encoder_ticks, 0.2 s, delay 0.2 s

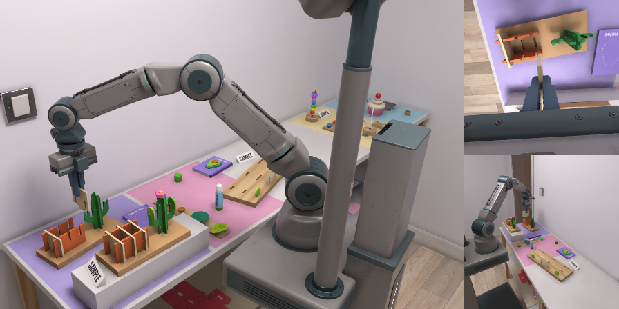R joints -28 40 6 73 -4 68 40, 577 321 194, -1 -1 -100, -10 -99 1, 4. Torso joints 504. Base. Camera -350 940 831, 51 -74 -45, -82 -58 2
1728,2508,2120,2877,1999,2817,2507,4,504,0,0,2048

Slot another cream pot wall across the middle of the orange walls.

1708,2641,2128,2724,1980,2828,2463,0,505,0,0,2048
